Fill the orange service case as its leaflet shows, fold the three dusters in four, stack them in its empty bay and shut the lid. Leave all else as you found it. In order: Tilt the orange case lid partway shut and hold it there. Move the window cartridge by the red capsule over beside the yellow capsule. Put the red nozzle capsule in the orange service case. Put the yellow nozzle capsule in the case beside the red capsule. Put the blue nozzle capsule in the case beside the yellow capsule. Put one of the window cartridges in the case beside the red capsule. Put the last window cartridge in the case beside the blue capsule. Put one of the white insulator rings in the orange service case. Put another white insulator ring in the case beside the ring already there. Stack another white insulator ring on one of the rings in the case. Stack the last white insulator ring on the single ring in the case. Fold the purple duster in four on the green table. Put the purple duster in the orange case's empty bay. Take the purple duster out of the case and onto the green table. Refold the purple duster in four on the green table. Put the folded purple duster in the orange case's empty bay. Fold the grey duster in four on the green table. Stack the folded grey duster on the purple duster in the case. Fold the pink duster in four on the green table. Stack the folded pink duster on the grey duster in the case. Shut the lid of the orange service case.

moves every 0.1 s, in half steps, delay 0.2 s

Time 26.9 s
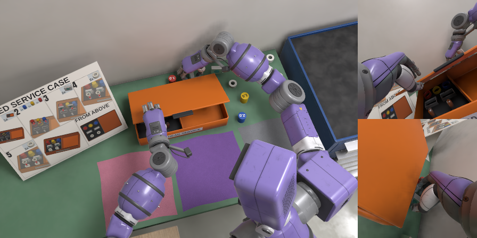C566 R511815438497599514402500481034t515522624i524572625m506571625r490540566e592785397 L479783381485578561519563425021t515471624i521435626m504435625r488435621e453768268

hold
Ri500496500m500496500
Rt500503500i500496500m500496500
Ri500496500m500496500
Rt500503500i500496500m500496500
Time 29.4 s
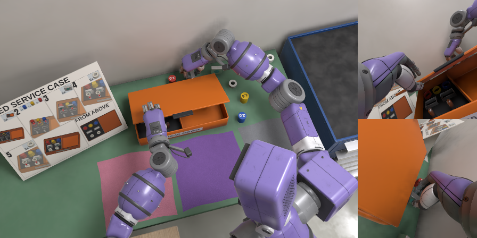C566 R511811438497599514402500481011t515532624i524559625m506559625r490541557e592783397 L479783381485578561519563425021t515472624i521435626m504435625r488435621e453768268

R501452502r500501499
R511440502
R527442503500502500500
R543460506500506500500
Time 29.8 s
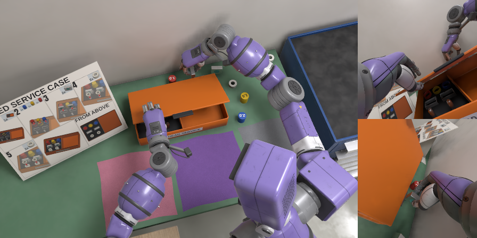C566 R512802438497599514402500480011t515532624i524559625m506559625r490543556e590779397 L479783381485578561519563425021t515471625i521435626m504435625r488435621e453768268

R559478507500506500500 Lt500498499
R566490507500506500500e563502507
R569496508499508498500e568500503
R568498506499508498500e560504502
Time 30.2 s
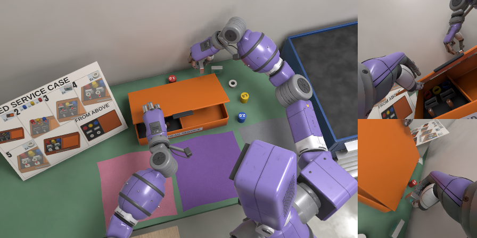C566 R523796440498599514401500485011t515532624i524559625m506559625r490543555e600777398 L479783381485578561519563425020t515471624i521435626m504435625r488435621e453768268

R567498504500508500500e562508498
R567498501500508500500
R568498496498508501500
R565502488497510500500
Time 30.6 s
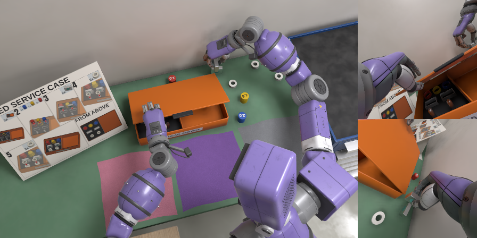C566 R537796441499599515400500491011t515532624i524559625m506559625r490543555e614779398 L479783381485578561519563425021t515471624i521435626m504435625r488435621e453768268

R563502482499510498500
R563504478500512500500
R562504473500512500500
R559506468497512500500
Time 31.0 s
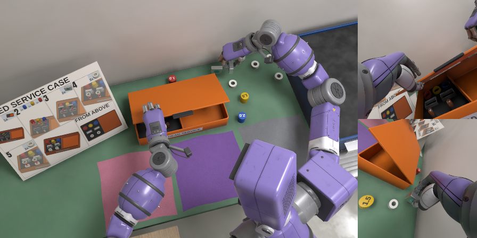C566 R551796437500599515400500499011t515532624i524559625m506559625r490543555e628780394 L479783381485578561519563425021t515471624i521435626m504435625r488435621e453768268

R556506465497512500500
R556506465500512500500
R558506464500512500500
R557506462500512500500
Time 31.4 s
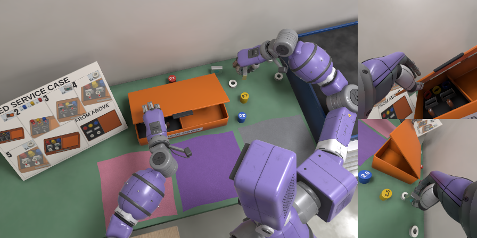C566 R565798429501599515400500509011t515532624i524559625m506559625r490543555e643780388 L479783381485578561519563425021t515471624i521435626m504435625r488435621e453768268

R557508462497512500500
R557510462497512500500
R556510465500512500500
R551518469500512500500
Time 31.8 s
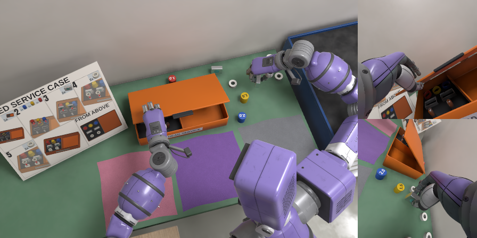C566 R576799422502599514401500517011t515532624i524559625m506559625r490543555e658775377 L479783381485578561519563425021t515471624i521435626m504435625r488435621e453768268

R545530470498510501500
R532546480498508501500e532484458
R516558491e517494476
R503550498
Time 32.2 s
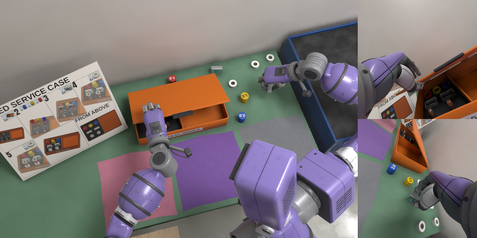C566 R585807416503599514403499525011t515532624i524559625m506559625r490543555e668769366 L480783381485578561519563425021t515471624i521435626m504435625r488435621e453768268

R500526500
hold
R500500500
hold
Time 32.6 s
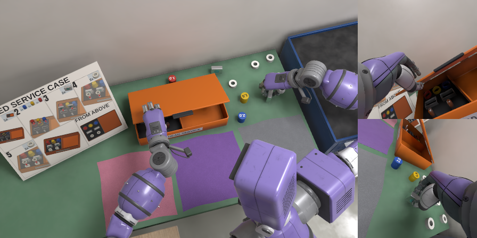C566 R585812416503599514403500524011t515532624i524559625m506559625r490543555e669769364 L479783381485578561519563425020t515471624i521435626m504435625r488435621e453768268

R500502500
R500508500
R500514500
R500514500
R500510500
hold
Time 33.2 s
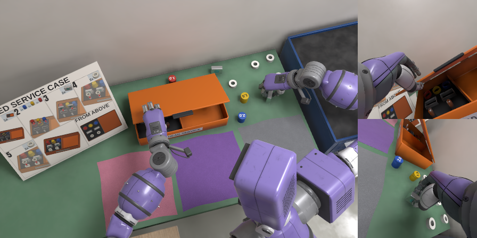C566 R585814416503599513403500524011t515532624i524559625m506559625r490543555e669769364 L479783381485578561519563425020t515471624i521435626m504435625r488435621e453768268

hold
hold
Rt501507499i499496499m500496499
Rt501500500i500499500m500499500
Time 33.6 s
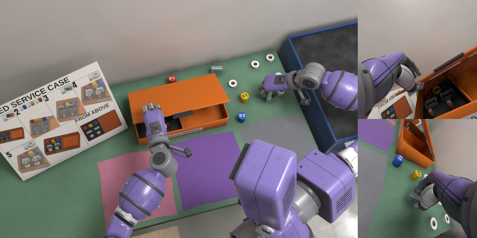C566 R585815416503599514403500524011t515532624i524559625m506559625r490543555e669769364 L479783381485578561519563425020t515471624i521435626m504435625r488435621e453768268

Rt500499500i500501500m500501500
Rt500499500i500502500m500502500
Rt500499500i500503500m500503500 Lt500499500
Rt500498500i500503500m500503500
Rt500492500i500509500m500510500r500499504
Rt500487500i500514500m500514500r500497506
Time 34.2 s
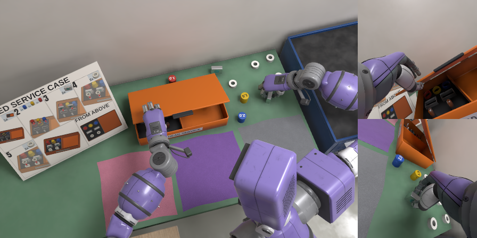C566 R585815416503599514403500524017t515530625i524562626m506561625r490543555e669769364 L479783381485578561519563425021t515471624i521435626m504435625r488435621e453768268

Rt500488500i500513500m500513500r500497507
Rt500493500r500499506
Rr500500504
Rm500501500r500500503 Lt500498499
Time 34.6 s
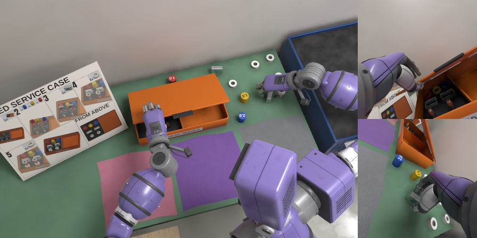C566 R585815416503599514403500524043t515518625i524576626m506575625r490540562e669769364 L479783381485578561519563425021t515472625i521435626m504435625r488435621e453768268

hold
Rr500500501
hold
Lt500498500
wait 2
R500470500 Lt500497500
R498438501
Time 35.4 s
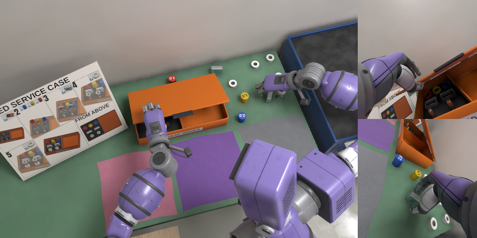C566 R585815416503599514403500524046t515516625i524577626m506577625r490540566e669769364 L479783381485578561519563425021t515472624i521435626m504435625r488435621e453768268

R494424502
R487432506500498500500
R470446516500494500500
R450462526500490503500
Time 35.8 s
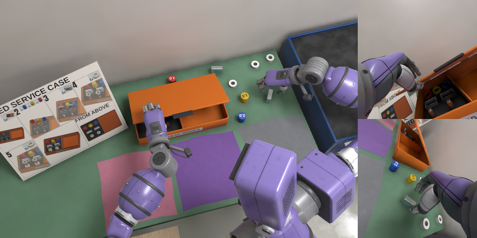C566 R584801416503599514403499524046t515516625i524577626m506577625r490540566e667770367 L480783381485578561519563425020t515471625i521435626m504435625r488435621e453768268

R439474531501488504500
R434482532501488504500
R433488533501488504500
R434492532501488504500 Lt500498499
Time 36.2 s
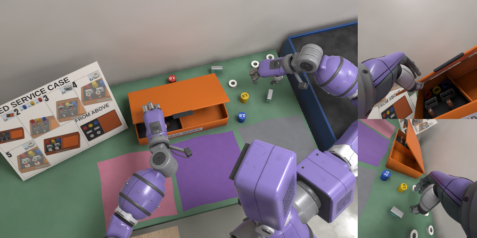C566 R572795422499599514401497516046t515516625i524577626m506577625r490540566e655776380 L480783381485578561519563425020t515471625i521435626m504435625r488435621e453768268

R433492533502488503500
R435492533502490503500e433506537
R434492532501488504500e433504533
R434492532501488504500
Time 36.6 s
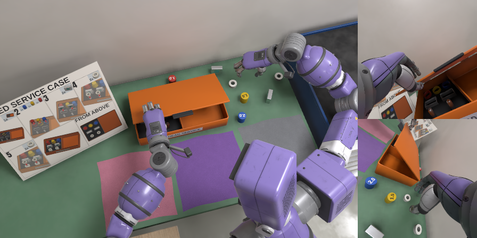C566 R560793428496599514400495508046t515516625i524577626m506577625r490540566e640780390 L479783381485578561519563425020t515471624i521435626m504435625r488435621e453768268

R431494531501488504500
R429494528502490506500
R430498522503492505500
R428498519503492505500
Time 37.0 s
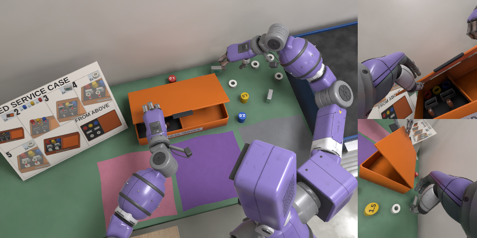C566 R545792435492599513400492500046t515516625i524577626m506577625r490540566e625781395 L479783381484578561519563425021t515471624i521435626m504435625r488435621e453768268

R429500514501492504500
R430502508499494506500
R427504500500496507500 Lt501498500
R427508493502498506500
